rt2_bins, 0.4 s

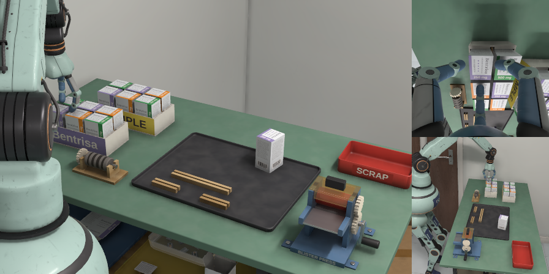R 464 347 109, 0 1 -100, 88 -47 0, 62, tips 0 -40 146, 34 19 146, -34 19 146. Base. Camera -675 -732 843, 77 43 -48, 49 -87 0

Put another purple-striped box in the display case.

0 128 128 137 128 128 128 136 128 128 129 128 128 129 128 128 128 128 128 128
